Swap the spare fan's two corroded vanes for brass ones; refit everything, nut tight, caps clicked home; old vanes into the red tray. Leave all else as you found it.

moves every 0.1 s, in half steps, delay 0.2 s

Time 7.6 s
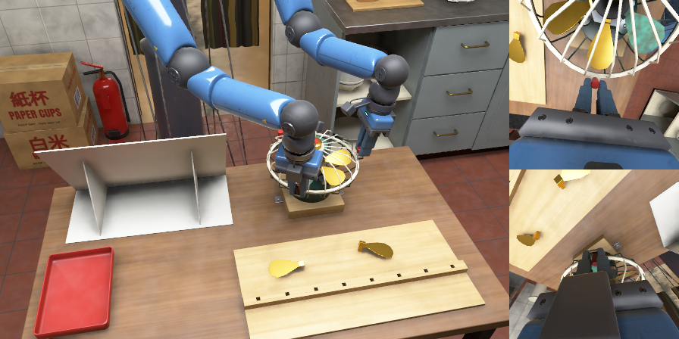C542 R521694442505599513406501534014e457637486 L564694478486599497482500598014e528641546

R500482500 L498480499
R497462503500498500500 L500464503
R488444516498482499500 L508464515
R478440531496464499500 L521478531
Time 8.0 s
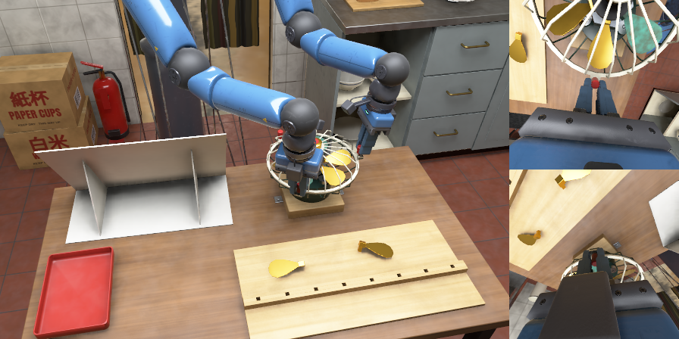C542 R521690442505599513406501534013e457637486 L564690478486599498483500598013e528641546

R465454552487448494500 L532508549
R458472569479438487500 L541536560
R450488581478430486500 L546552566
R438506595479422490500 L552570574
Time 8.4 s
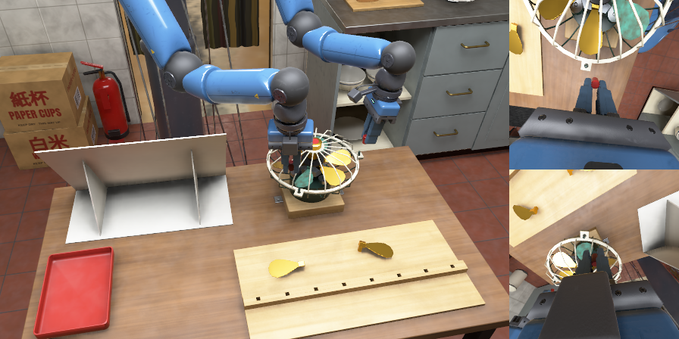C542 R514680452508600505400508497013e449646496 L571691488486599498482500598013e530644551

R429528605483416498500 L553588579
R428552607491418508500 L550598576
R432572600500422518500 L546596566
R438592586509430529500 L531582543
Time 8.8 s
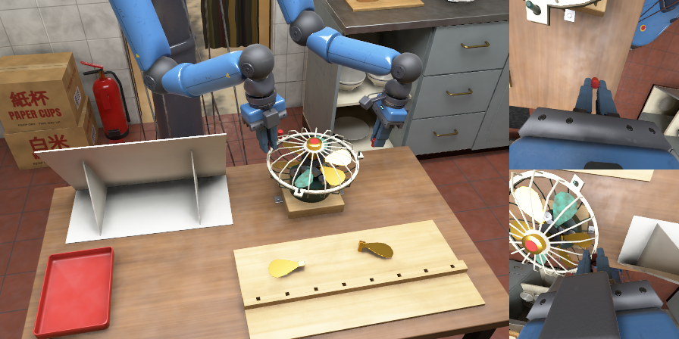C542 R500685474510599498420507440013e431657514 L582710504485599498482500598013e532646559

R448608572512440532500 L517564523
R462620552510452522500 L509544508
R474616533506464511500 L502526501
R484594518503478503500 L498510499
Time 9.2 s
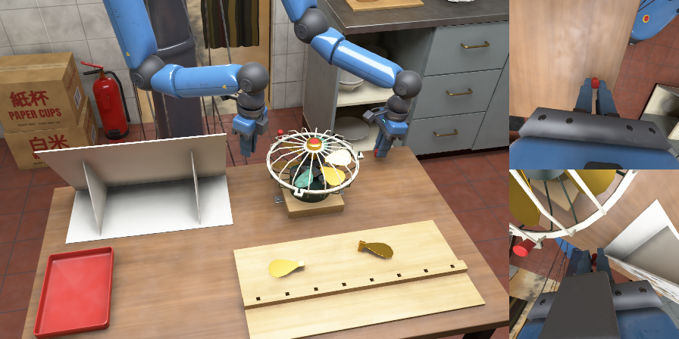C542 R488709490489599505455499410013e423659520 L587725511486599498483500598013e535645561

R493568508501490498500
R500544503
R502526501498498499500
hold
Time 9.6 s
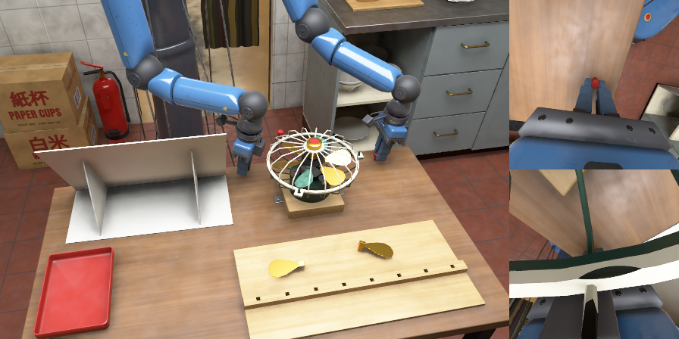C542 R486725492487599505465501406013e421659521 L587726511486599498483500598013e536645560

R500502500500500500500
hold
hold
R498500499500500500519
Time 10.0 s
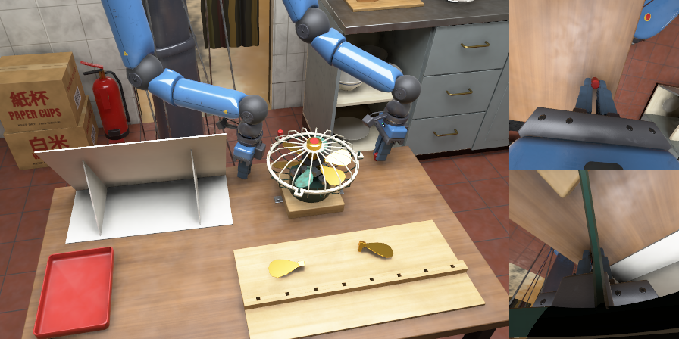C542 R487726492487599505466500406013e421659521 L587726511486599498482500598013e536645560

hold
hold
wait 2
R500500500
R500496500
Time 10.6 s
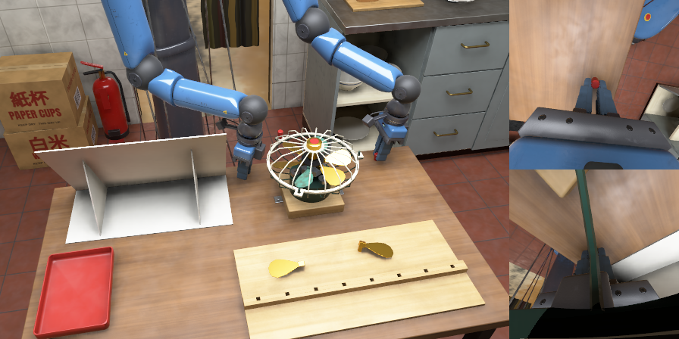C542 R486726492487599505466500406031e421659521 L587726511486599498482500598013e536645560

R500486500
R500480500
R500486500
hold
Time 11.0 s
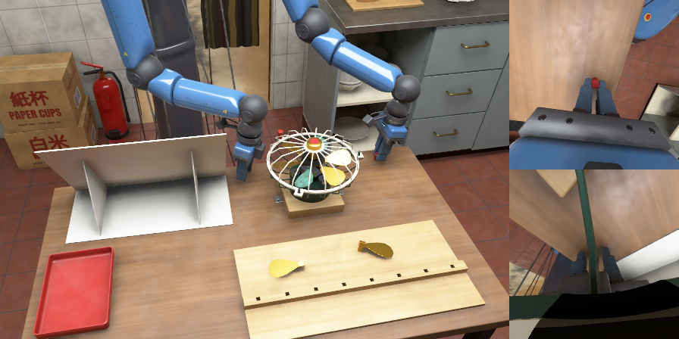C542 R486725492487599505466500406032e421659521 L587726511486599498482500598013e536645560

hold
L499500502500500500519
hold
hold
hold
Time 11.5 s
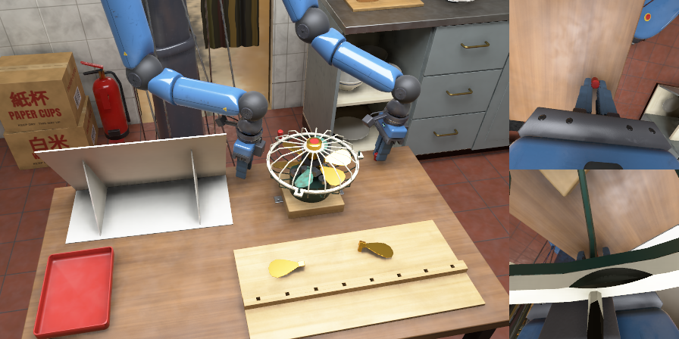C542 R486724492487599505466500406032e421659521 L587726511486599498482500598015e536645560

L500498500
R499486502 L500484500
R499466502 L500462500498502499500
R486442504498500496500 L487434497497510497500
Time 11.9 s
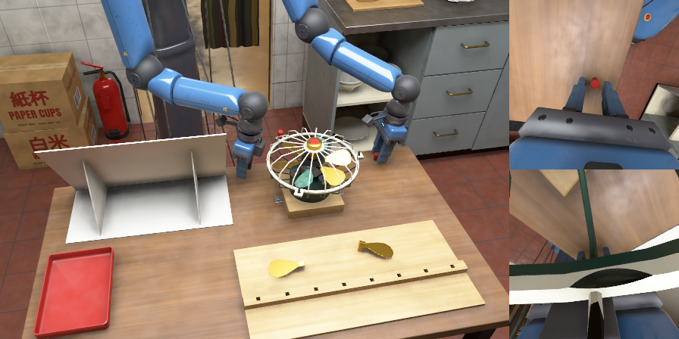C542 R486723492487599505466500406032e421659521 L587726511486599498482500598032e535646561

R468422506497500495500 L468410494495518496500
R441428512498500493500 L444402491495526493500
R415448519498500490500 L423406488495530493500
R399478521496500489500 L408414483495534493500
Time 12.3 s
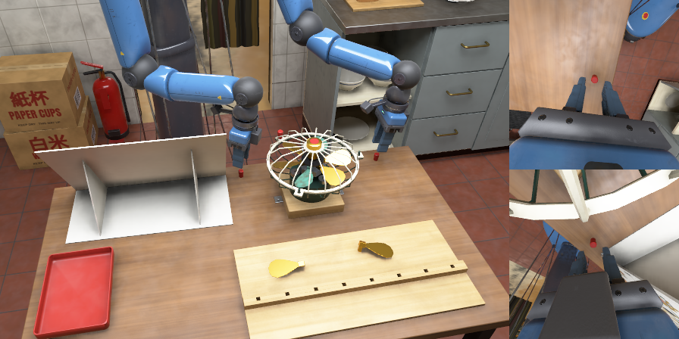C542 R482709493491599503466500406032e413660525 L583710510489599496492503600032e527651565

R401504522496500489500 L400424481495536490500
R422516517497500492500 L395434480494536489500
R448518511 L394442479491538486500
R473512506498500499500 L391452479488540484500
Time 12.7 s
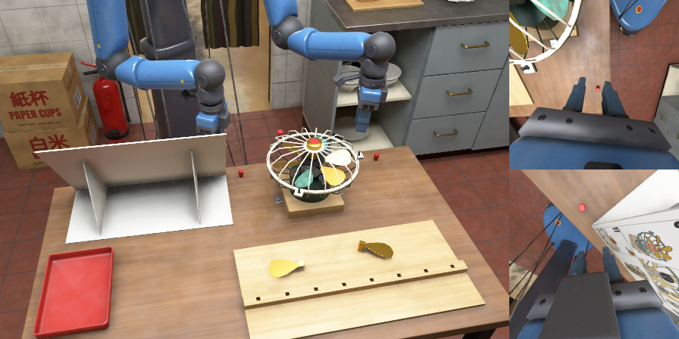C542 R461706498499600501466501406032e392657537 L562692506495600494518507598032e515655569

L388460476486540485500
L384468475491540486500
R500500500 L378476476495542488500
L382498480502542489500
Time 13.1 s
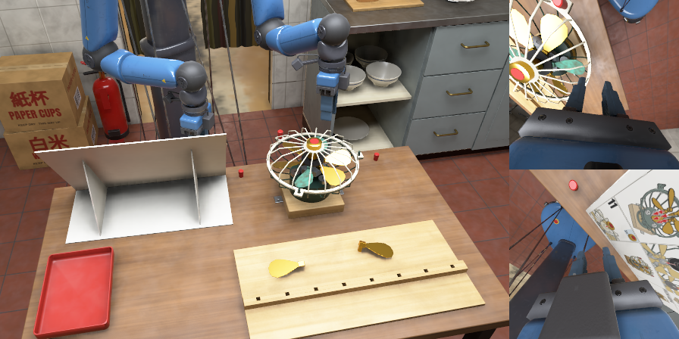C542 R457708499501600500466500406032e388655540 L538681502504599485547511588032e504658576

L390522483511542491500
L421538490512534495500
L460542494508520497500
L486532498504510498500
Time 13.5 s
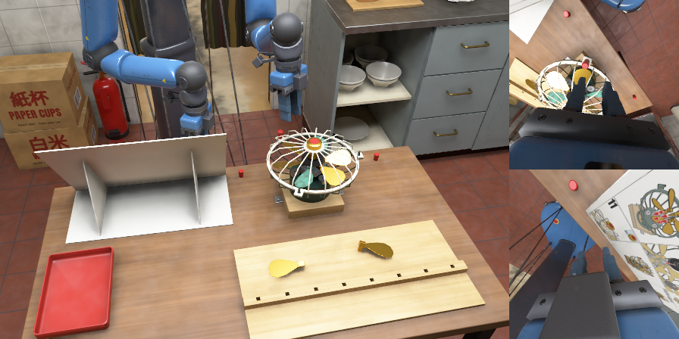C542 R456708499500600500466500406032e388655540 L514682498509599487572503569032e499658577

hold
hold
hold
L499512502
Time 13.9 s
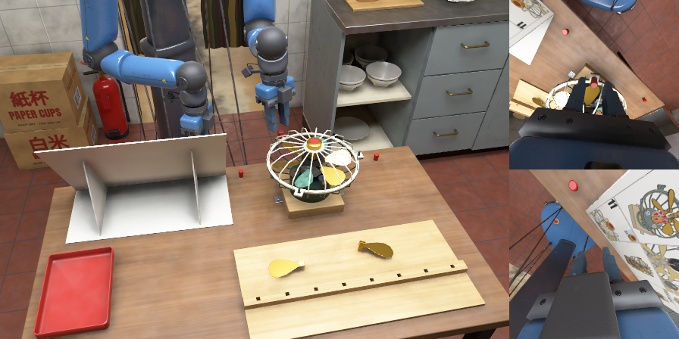C542 R457708499500600500466500406032e388655540 L511688497509599489576500565032e498659578

L499526502
L500530500
L500526500500502500468
L500514503
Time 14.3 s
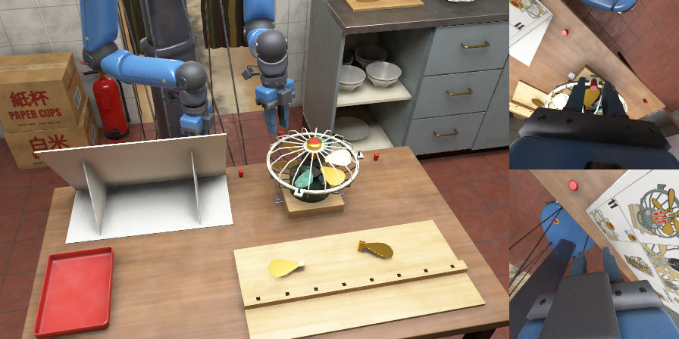C542 R456708498500600500466500406032e388655540 L510691498509599489576500565032e498659579

hold
hold
hold
hold
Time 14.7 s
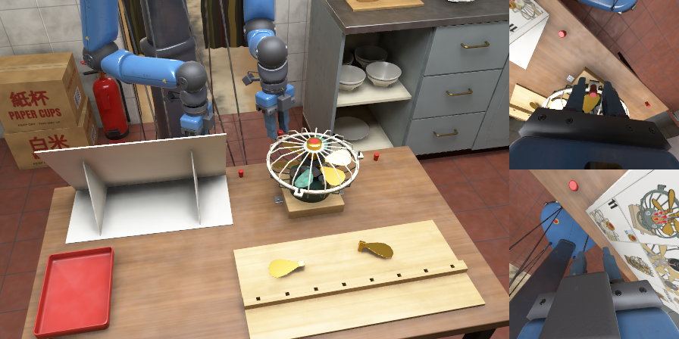C542 R456708499500600500466500406032e388655540 L511694498509599489577500564024e498659580

L500496500
L501482498
R500496500500502500524 L501464498
R510482498500506500500 L513446498497504500500
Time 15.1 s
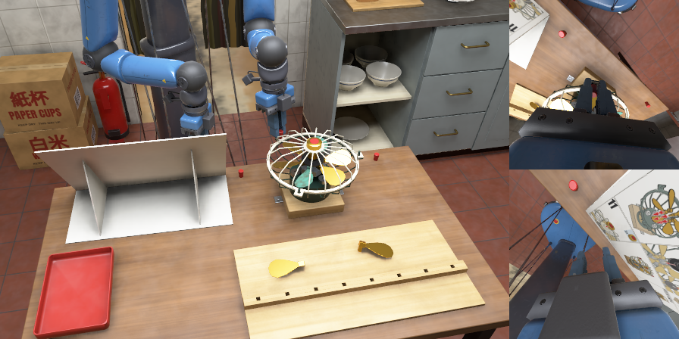C542 R456708498500600500466500406032e388655540 L511694498509599489577500564013e498659580

R524464491498510499500 L533438499493508499500
R551448481497514497500 L574446501493516499500
R579438473497520497500 L611464501495522496500
R597438468495524496500 L631492503501524498500
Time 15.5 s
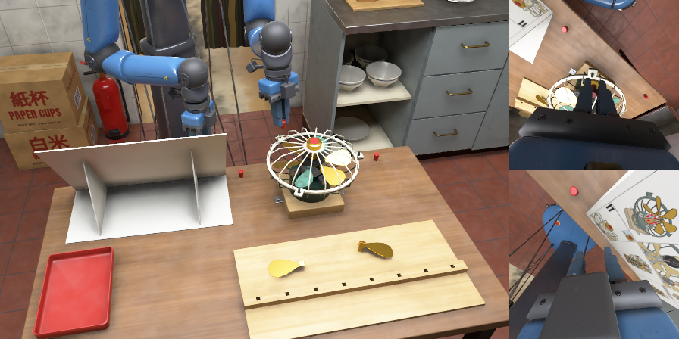C542 R460703497501600499461500408052e393657536 L516682498508599485580502560013e500658577

R605442465494524492500 L634514505508522499500
R608446462492524488500 L632530507508522499500
R608450462493524486500 L628542506506522500500
R609454463495524488500 L619556506503522500500
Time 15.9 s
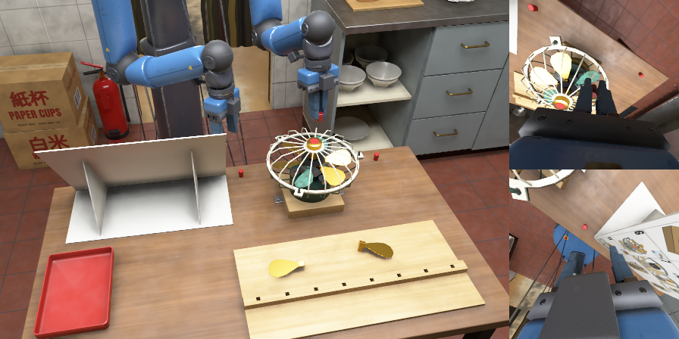C542 R482689490506600494445498417056e414660524 L544681498506599486589501545013e509656570

R609456463496524489500 L614566504500520500500
R611460461498526493500 L608580504498518499500
R611466461501526498500 L598592503500518497500
R607476463503526503500 L578606502500516497500
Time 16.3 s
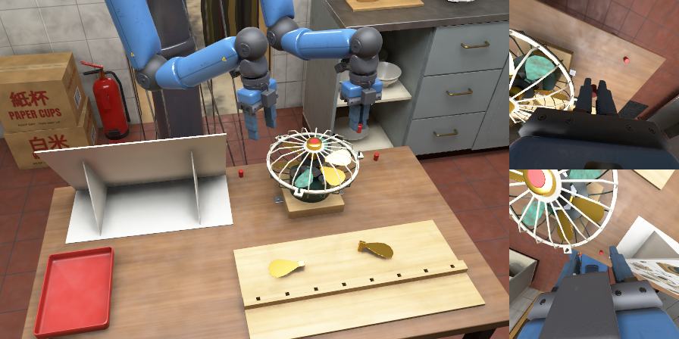C542 R506679481512599489430501429056e436656515 L570694499502599487595502530013e520653566

R598486466503524505500 L558612500498514499500
R569502476500520503500 L533596502498510499500
R539516486498514499500 L511570502
R514514496 L499546502500502497500
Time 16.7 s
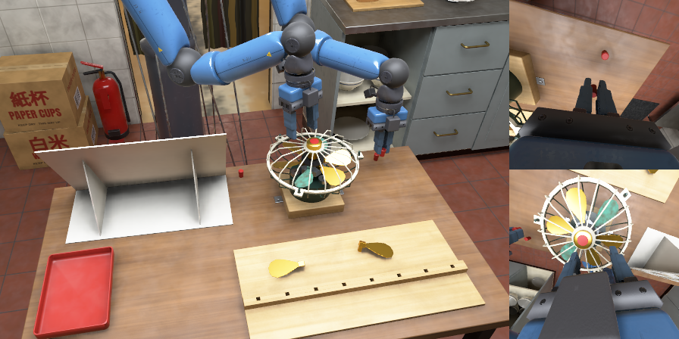C542 R529675473507599489418500443056e457646507 L586717500501599487598502519013e529649562

R500504500500502497500 L494528500
L494514500
hold
R500500500
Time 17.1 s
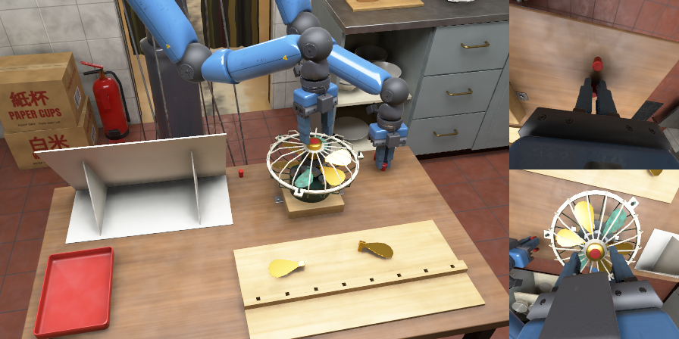C542 R532677472507599488415500448056e458645507 L587726500502599487599500517013e530648561

hold
hold
hold
R500512500 L499502502500500500519
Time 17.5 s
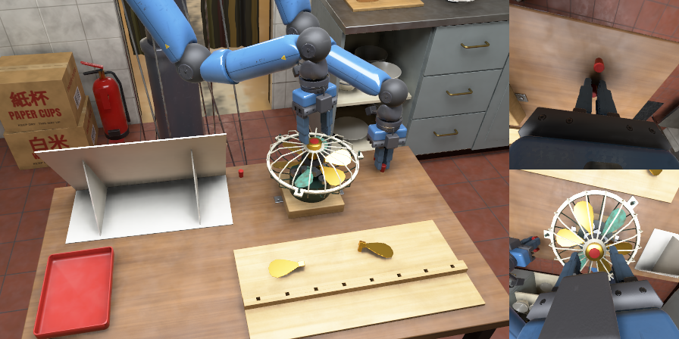C542 R532677472508599488415500447056e457645507 L587726500502599486599500517013e529648561

R500522500499500502500
R500524500
R500522500500500500460
R500514500500500500460 L501500498
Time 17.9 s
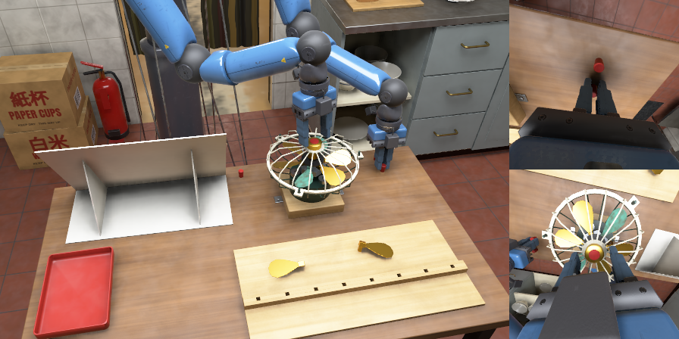C542 R532680472507599488415500447056e457646508 L587726500502599486599500517019e529648561

R499504502500500500460
R499498502
R500498500500500500460
R500498500500500500490
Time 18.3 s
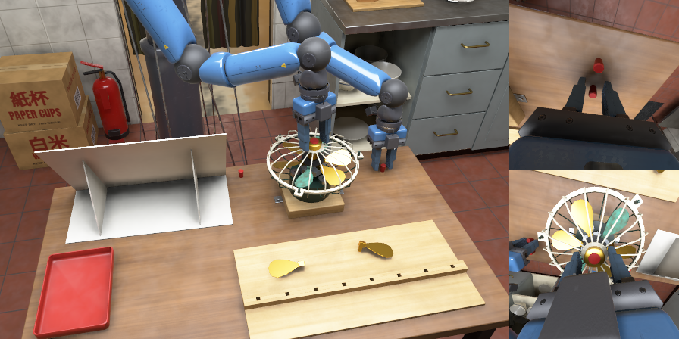C542 R532683472507599488415500447038e456646508 L587727500502599486599501517032e530648561

R500496500500500500490
R500482500500500500490
R498464499 L499496502500500500508
R494446495 L499476502500502500500
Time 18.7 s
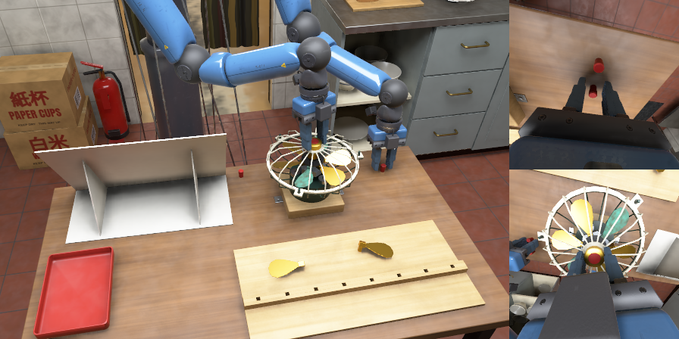C542 R532682472507599488415499447037e457646508 L587727500502599486599501517032e530648561

R485432487500500497500 L496450499501510498500
R471414469492500482500 L488418492501530496500
R460400449484500470500 L474396488502552494500
R447396435481500467500 L455392479505570491500
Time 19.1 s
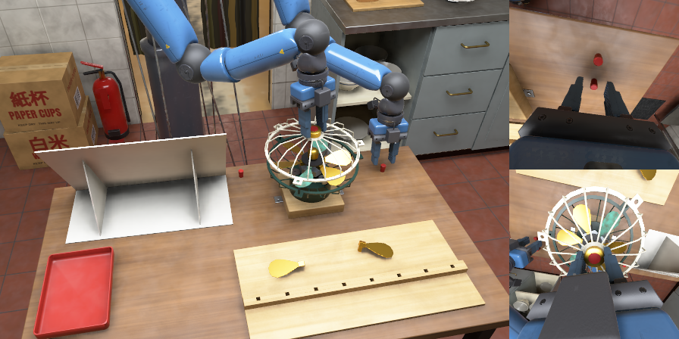C542 R529667468513598485415503447037e456646506 L586716499502599487600499506040e527649562

R443400429478500470500 L441402473506584490500
R437410421477502477500 L435420467507590492500
R432422414478502483500 L434434466507592492500
R424442407480502493500 L432446465507592492500
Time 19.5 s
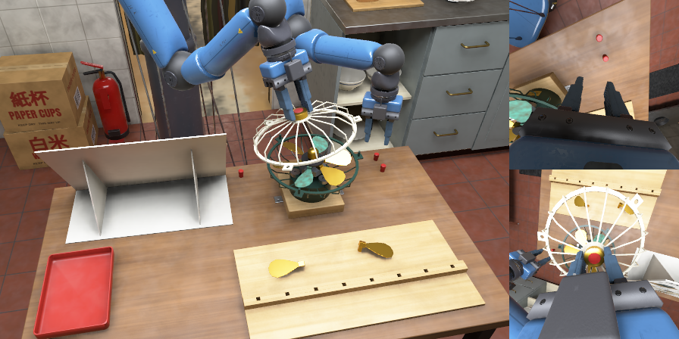C542 R516645453534589471417514446037e448648502 L574695494502599489585493449040e523650560

R416462405482504500500 L430456465507590495500
R409486404489506506500 L430462465505590497500
R404512406497506513500 L430468465504590495500
R408536411503504518500 L430474465504590495500
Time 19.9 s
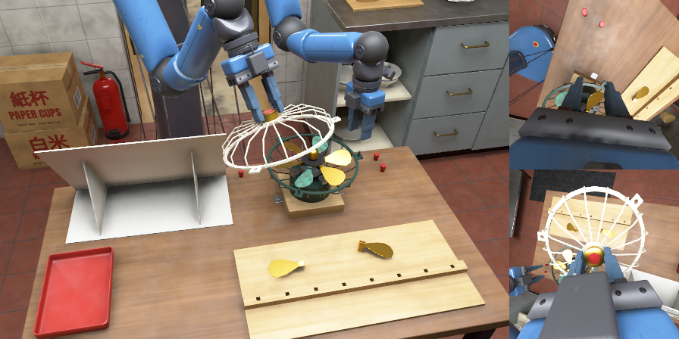C542 R498637432535584459416508446037e442648494 L559684486501600493532493405040e519649555

R409554418510504522500 L431480466504590495500
R416570426518504521500 L434488466501590496500
R422582432526502522500 L437496466501590496500
R428594440533500523500 L440506471504588498500
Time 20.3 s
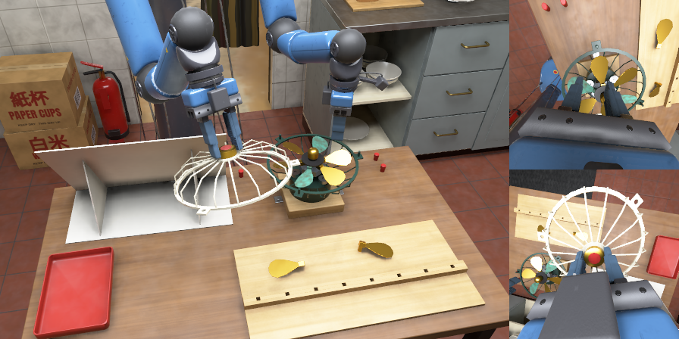C542 R478648414521592465414500449037e435647486 L544680478501600495463496407040e514648551

R434600445535500520500 L447514475507582501500
R442604444524500513500 L463520484506564502500
R450608445 L481520491504542501500
R458614450502500501500 L493512499502520501500
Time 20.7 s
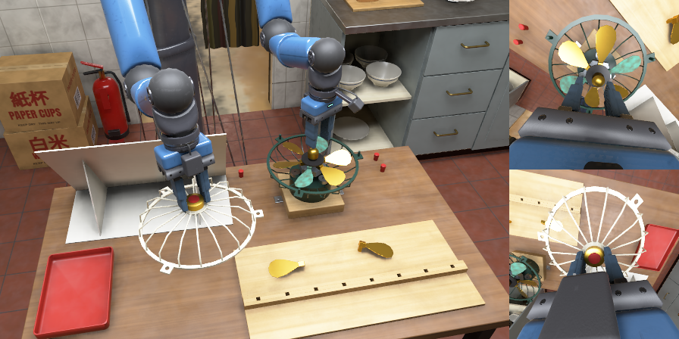C542 R463670400508599487414500448037e431643476 L533683473500600499417499444040e511647547

R464616456
R469616460
R473614464500498500500
R484592473 L500500500
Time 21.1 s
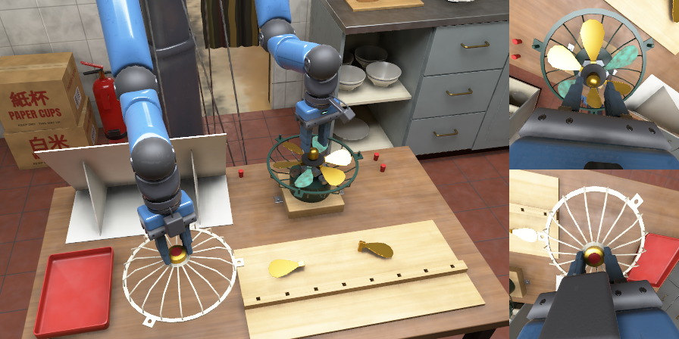C542 R455696389507599488414500448037e428641473 L532684472499600500412499452040e510647546

R492568485
R498544496
R502526501
R503512503
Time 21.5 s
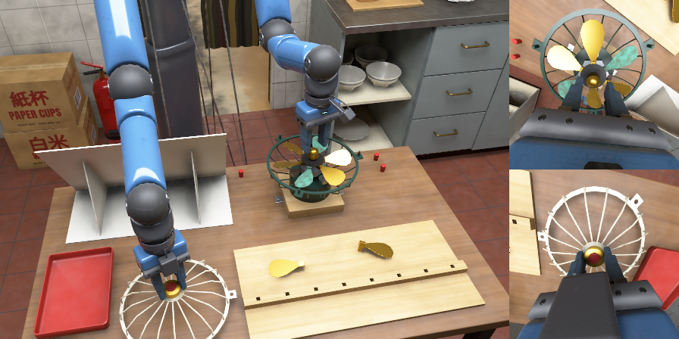C542 R452712385507599489415500448037e427637467 L532685472499600500413499451040e511647546

hold
hold
hold
hold
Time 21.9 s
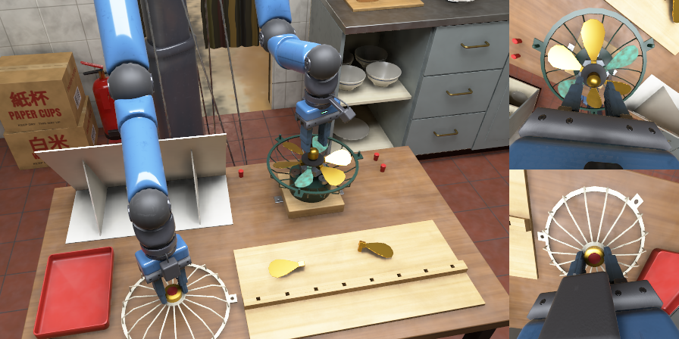C542 R452714385507599488415500448037e428636467 L532684472499600500413499451040e511647546

hold
hold
R500496503 L500498503
hold
R502498501
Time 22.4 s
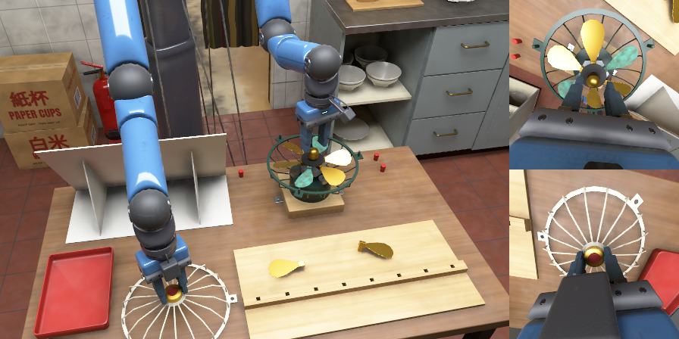C542 R452714385507599489415500448037e428636467 L532684472499600500413499451040e511647546

hold
hold
R500496500500500500519 L499502502
R500498500 L500514503498500499500
L502526501500502497500
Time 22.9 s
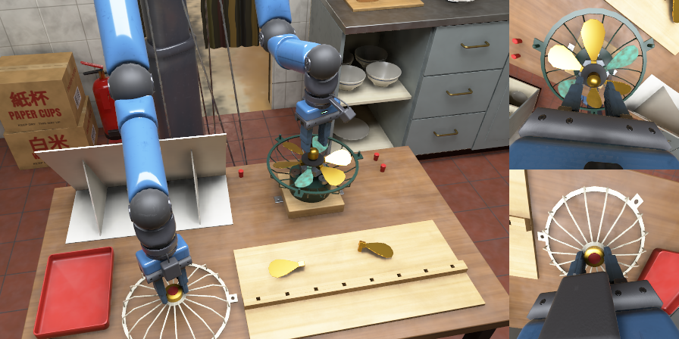C542 R452714385507599489415500448037e428636467 L532684472499600500413499451040e510647546

L500530500
L500526500500500500460
L500516500
hold
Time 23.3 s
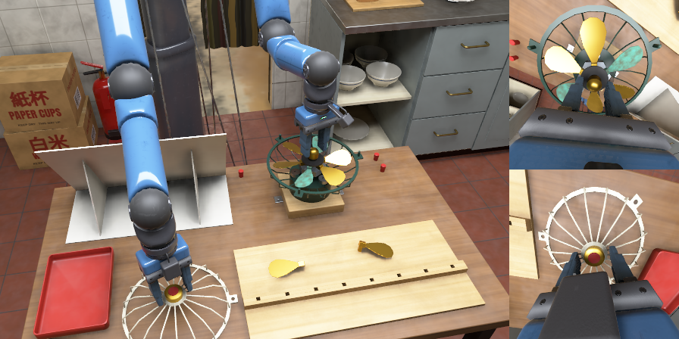C542 R452714385507599488415500448056e428636467 L532690473500600500412500452040e510647548

hold
hold
hold
L499500502500492500500
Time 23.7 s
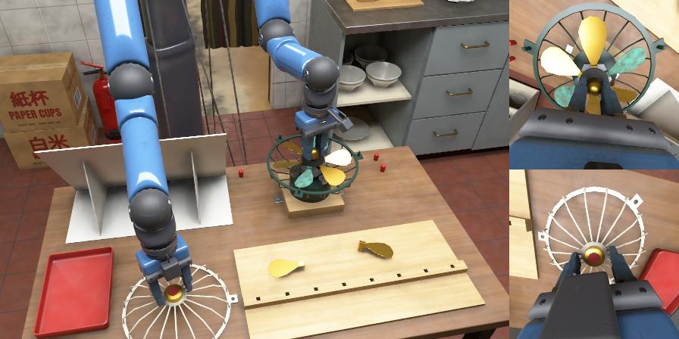C542 R452714385507599489415500448056e428636467 L532691472500600500412500452027e510648548

L499498502500450500500
R499498502 L499498502500406500500
R499488502 L499498502498386499500
R499478502 L499498502498382499500
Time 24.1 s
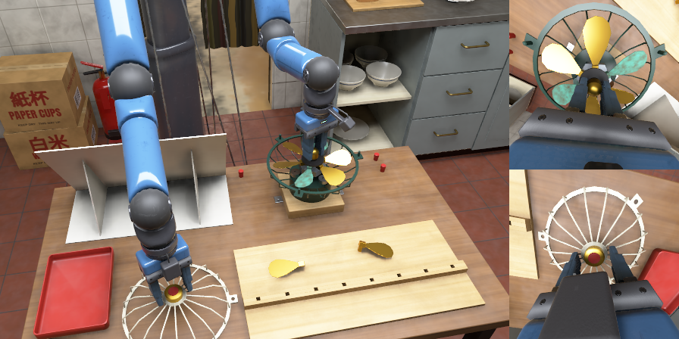C542 R453714385507599489415500448056e428636467 L532691472500600500428500431027e510648548

R499482502 L499498502500382500500
L499498502500382500500
L499498502500382500500
L499498502500384500500
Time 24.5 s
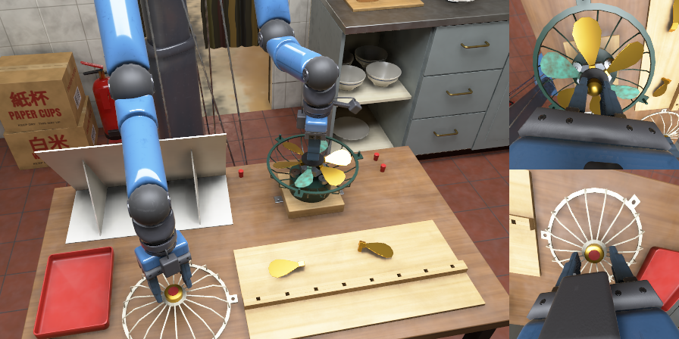C542 R452711385507599489415500448056e427637468 L532691472500600500509500400027e510648548

L499498502500384500500
L499498502500382500500
L500498500500382500500
L500498500500382500500
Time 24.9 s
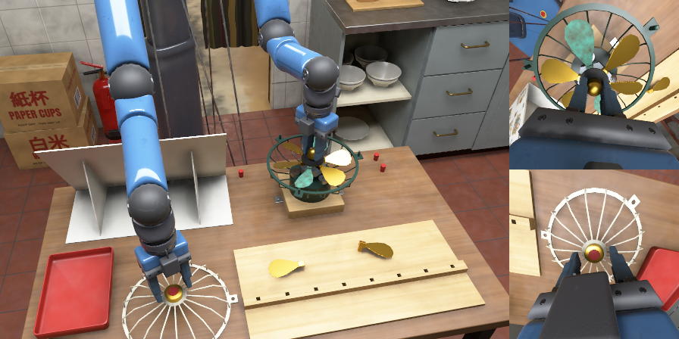C542 R452711385507599489415500448056e427637468 L532691473500600500583500445027e510648548

L500498500498382499500
L500498500498382499500
L500498500500382500500
L500498500500384500500
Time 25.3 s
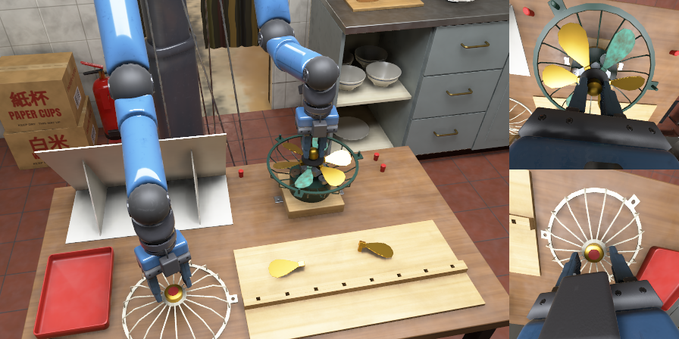C542 R452711385507599489415500448056e427637468 L532691473500600500595500531027e510648548

L500498500500384500500
L500498500500382500500
L502498501500382500500
L502498501500382500500
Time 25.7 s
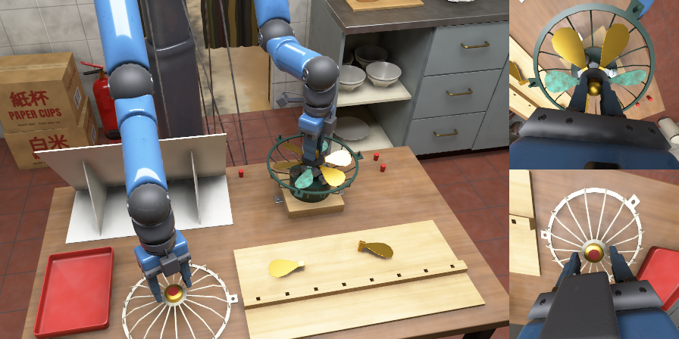C542 R452711385507599489415500448056e427637468 L532691473500600500535500594027e510648548

L502498501500382500500
L502498501500382500500
L502498501500384500500
L502498501500384500500
